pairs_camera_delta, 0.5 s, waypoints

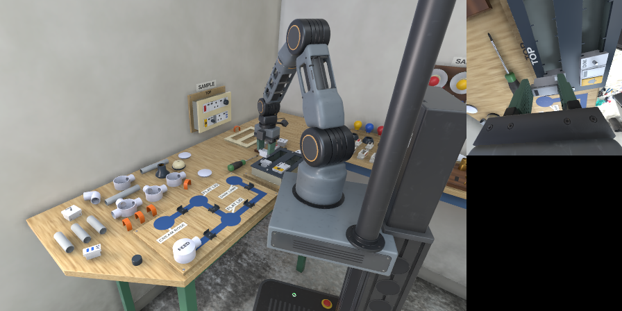R 140 -30 1168, 0 88 47, 72 33 -61, 45. Base. Camera 626, 0 -89 -46

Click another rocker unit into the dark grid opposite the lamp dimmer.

position x=+23 y=+12 z=+2 rotation rx=+0.0 ry=-3.3 rz=-1.9 grip=-13 | base forward=+0 left=+0 turn_left=+0.0
